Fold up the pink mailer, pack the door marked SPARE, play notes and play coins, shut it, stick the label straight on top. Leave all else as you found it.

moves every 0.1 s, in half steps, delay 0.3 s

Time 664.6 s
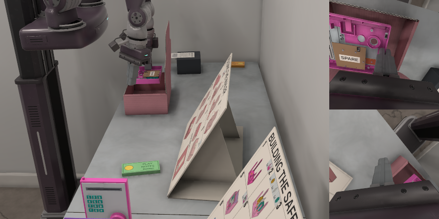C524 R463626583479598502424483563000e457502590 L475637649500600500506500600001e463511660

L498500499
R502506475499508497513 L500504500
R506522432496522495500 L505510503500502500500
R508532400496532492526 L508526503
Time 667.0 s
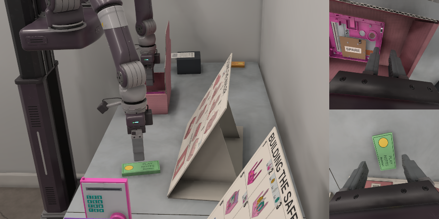C524 R472651510500600500491500600078e449537546 L475647650500600500507500600024e464520659

L511474618502512501500
L517476619502512501510
L528474617502510501500
L536472610502506501510
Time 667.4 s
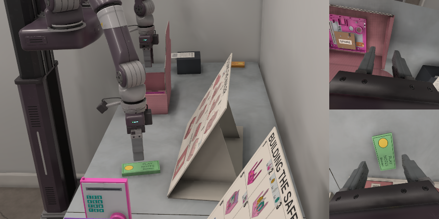C524 R472651510500600500491500600078e449538546 L476636669501600500514500599040e467509674

L539472600502506501500
L537474586
L524482554502502501500
hold
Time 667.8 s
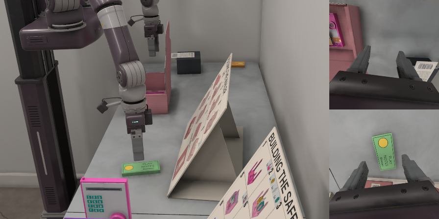C524 R472650510500600500491500600078e449538546 L482631692501600499520500598060e474504694

hold
hold
L501496503
hold
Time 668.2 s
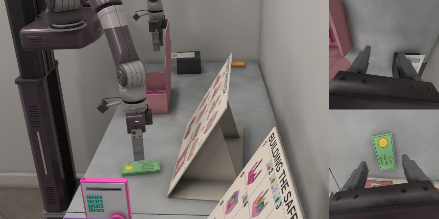C524 R472651510500600500491500600078e449538546 L485629698500600500521500598060e475503699

R499496504
hold
hold
R499500502
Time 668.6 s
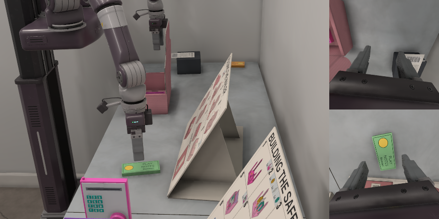C524 R472650511500600500491500600078e449537546 L485629698500600500521500598060e475503699

R501518503
R501536506500498500500
R501542506
R501538503
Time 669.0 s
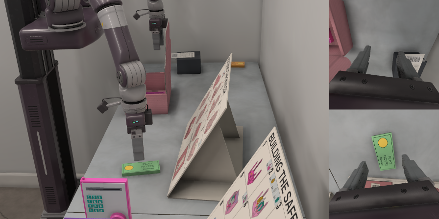C524 R472652511500600500491500600078e450539546 L485629698500600500521500598060e475502699

R499534502498500499500
R499530502
R499524502
R499514502498500499460
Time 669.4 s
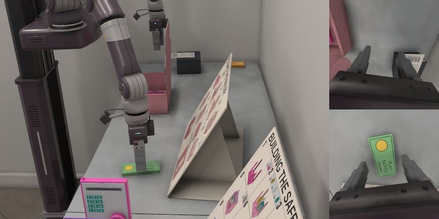C524 R473661511500600500490500600078e451547545 L485629698500600500521500598060e475502699

R499504502498500499460
R498500503500500500460
R498498503500500500490
R499498502500500500490
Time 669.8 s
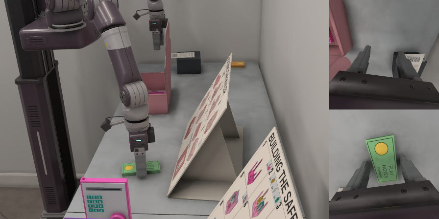C524 R473665511500600500490500600051e451551545 L485629698500600500521500598060e475502699

R499498502500500500490
R499496502
R499488502
R499476502
R497452501
R496430502
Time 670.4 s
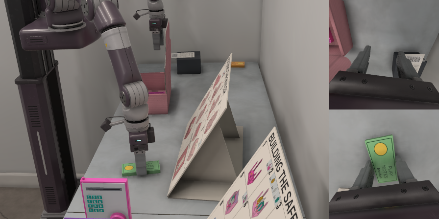C524 R473664511500600500490500600051e451550545 L485629698500600500521500598060e475502699

R498420503
R499424502
R499454502
R499482502
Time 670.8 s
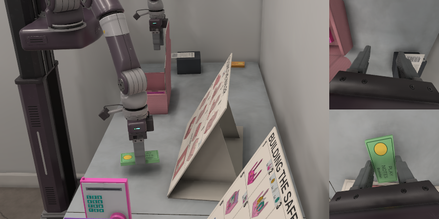C524 R473652511500600499490501600051e450538547 L485629698500600500521500598060e476502699

hold
hold
hold
hold
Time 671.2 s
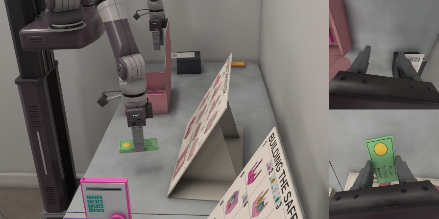C524 R473646511500600500490500600051e449534548 L485629698500600500521500598060e476502699

L498500503
L498500503
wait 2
R496494553500482500500
R496488605500462500500
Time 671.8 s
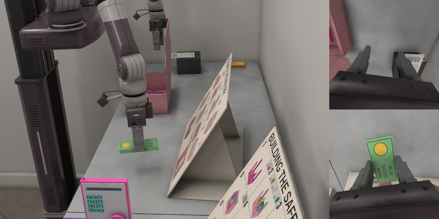C524 R473646511500600500490500600051e449534548 L485629699500600500521500598060e476503699

R495486628500456500500
R493486627502456501500
R493488627502454501500
R493488627502456501500 L497498501
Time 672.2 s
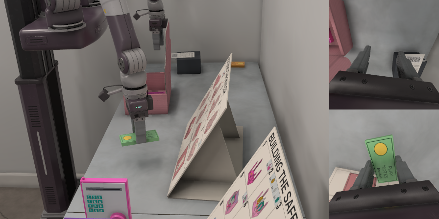C524 R472645528500600499469501595051e452525555 L485629699500600500521500598060e476503699

R493488627503456499500
R493488627503456499500
R495488628502456501500
R495486628502454501500e514484588 Le502500501
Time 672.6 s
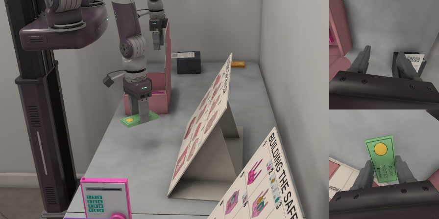C524 R471642555501600499440501580051e456517568 L485629699500600500521500598060e475502699

R496488627502456501500e495488602 Le503500502
R497488628502456501500e485492607 Le504500501
R505488628502458501500e482494608 Le504500501
R511490625502460501500e491496602
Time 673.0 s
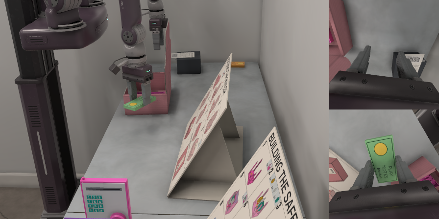C524 R470640585501600500415501553051e459513587 L485629699500600500521500598060e476502699

R519490625502462501500e497496596
R522490627502462501500
R525490626503464499500
R521492617503466499500
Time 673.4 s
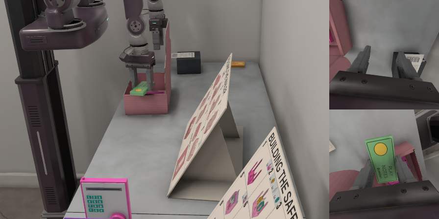C524 R473638611500600499403500526051e458512609 L485629699500600500521500598060e475502699

R511494574503478499500
R503496528
hold
hold
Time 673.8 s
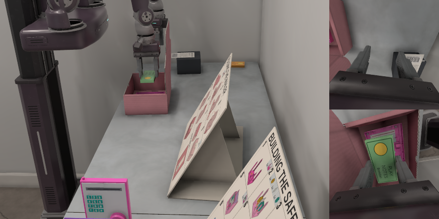C524 R476637630500600499400500507051e457512625 L485629699500600500521500598060e475502699

hold
hold
R498500499 L498498499
hold
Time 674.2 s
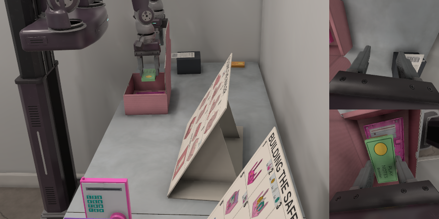C524 R476636631500600500400500506051e457512625 L485629699500600500521500598060e475502699

hold
L498500499
R498498499
hold
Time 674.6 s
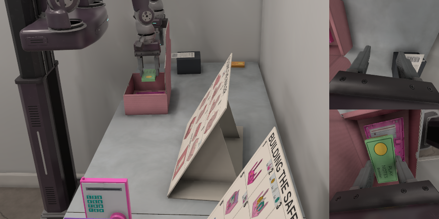C524 R476637631500600500400500506051e457512625 L485629699500600500521500598060e475502699

R499502494
R503508485499500502500
R504524483
R502544489 L498498499
R499556497
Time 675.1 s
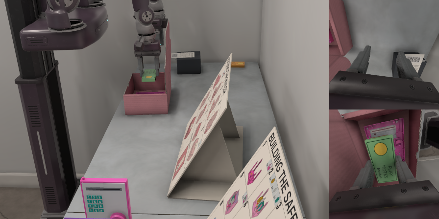C524 R477638629500600500400500506051e458513624 L485629699500600500521500598060e476503699

R499560502
R497560501e517558504 Le502500501
R497560501e506560502 Le503500502
R497548501e503550499 Le504500501
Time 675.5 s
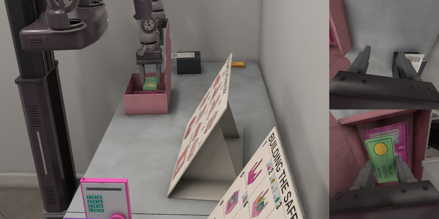C524 R477647628499600500400499507051e464523624 L485629699500600500521500598060e475502699

R498530499e500532500 Le504500501
R498514499e497516498
R498506499e494510498 Le499502502
R497504501500500500518e494506498 L513500502500500500505
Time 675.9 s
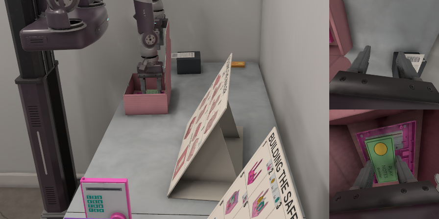C524 R477659628499600500400499506051e465534625 L485629699500600500521500598060e476502699

L546502504e514508507
L569504507
R497478498 L583504509498500499505
R494436498 L598504512499500497500
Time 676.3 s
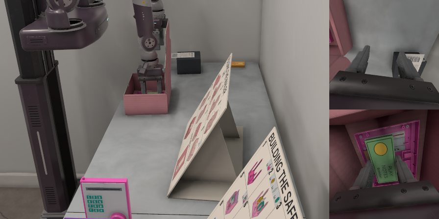C524 R477660628500600500400500506068e464535624 L487629699500600500521500598065e478503700

R489404491 L604510516501500496504
R484392477500502500500 L609512524499500490500
R479410448499502502485 L607514530499500487504
R477444411499502502500 L606518532499500487500
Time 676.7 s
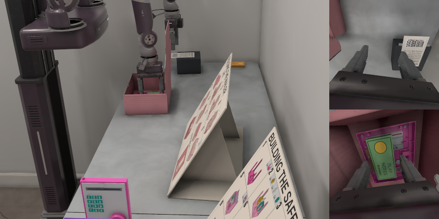C524 R477652628500600500400500506069e459524623 L507631701500600499521500598074e482510703

R478468388499504502487 L602524534497500486503
R478476378499506502500 L591534533497500486500
R480474377499506502496 L575542535499498487500
R484472379497508501500 L567548537500496486500
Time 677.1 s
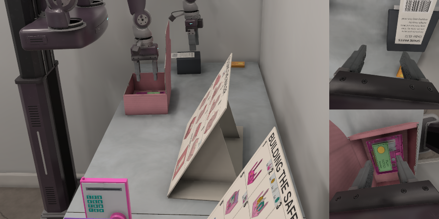C524 R473636614501600500400501508042e452511610 L530635708507600498521501598081e489521708

R484472379496512502496 L561550535500496486503
R488470377496514502500 L560552537499498487500
R489470375496514502497 L546540528499498490500
R490470376496512502500 L522520514
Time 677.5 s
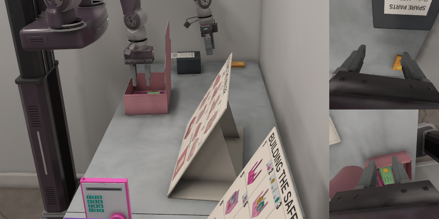C524 R470631589501600501401501513034e447507594 L547645715515599497519500598084e493537713

R491476405496510502500 L504502505501500496500
R491486451 L497498501
hold
hold
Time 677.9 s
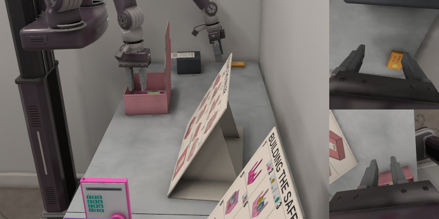C524 R470625563500600501403500523031e443506582 L555652720520598496519500598084e494546715

R499498502
R498498499500500500500 B504503500
B514510500
B525517500
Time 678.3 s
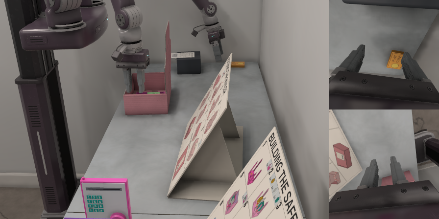C524 R469624560500600500403500524031e443505582 L555652720521598496519500598084e494546715

B531521499
B528519499
R501500503 B517512500
hold
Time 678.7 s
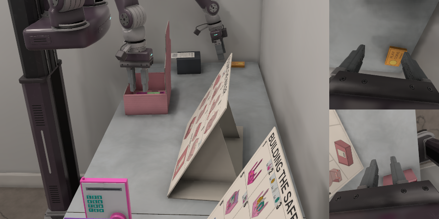C524 R476624564500600500403500524031e452505588 L561651724521598497519499598084e504546721

hold
hold
hold
hold
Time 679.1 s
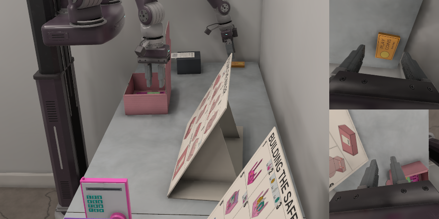C524 R483624569499600500403499524031e456505591 L569652729520598496519500598084e508545724

hold
hold
hold
hold
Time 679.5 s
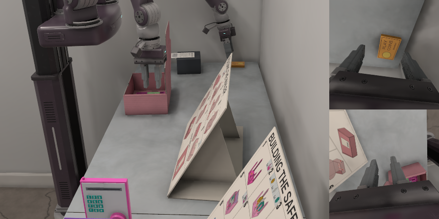C524 R483624568499600500403499524031e457506590 L569652728520598496519500598084e508546724

L499502502
L506524506
L512546508
L510552507500498500500
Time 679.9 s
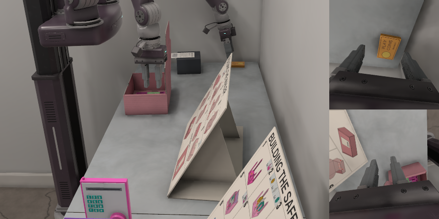C524 R482624568500600500403500524031e456506590 L568652728521598496519500598084e508546724

L508546503
L504530501
L501518498498500499460
L500506500499500497460
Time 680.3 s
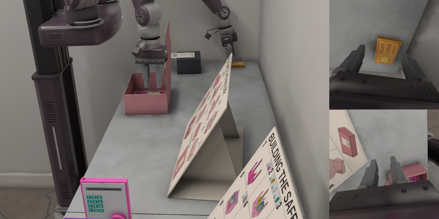C524 R483624568499600500403500524031e456506590 L571661730520598496518500598084e508559724

L499502502501500498460
L500498500500500500460
L498498499500500500490
L497498501500500500490
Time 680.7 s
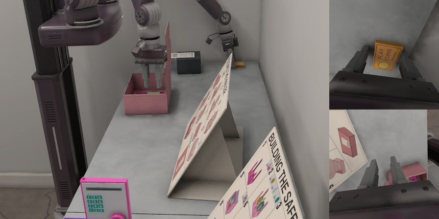C524 R483624568500600500403500524031e456506590 L572665730521598496518500598055e508563724

L497496501500500500490
L496488499
L494476498
L486454493
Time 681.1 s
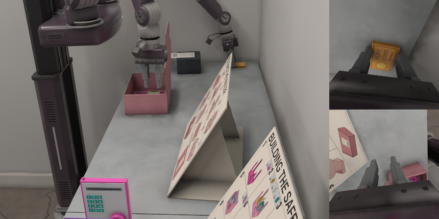C524 R483624568499600500403500524031e456506590 L572665730520598496518500598055e508563724

L476434486
L469424485
L471430486
L482456491
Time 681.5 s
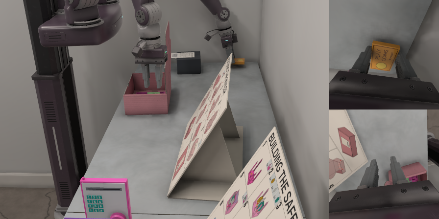C524 R483624568499600500403499524031e456506590 L569656728521598496518500598055e508550723

L492484497
hold
L499498502
L494492501
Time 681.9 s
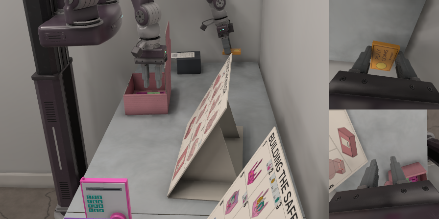C524 R482624568500600500403500524031e456506590 L565647726521598496518500598055e507538722

L475466498
L454442494500502500500
L435440493
L421456496
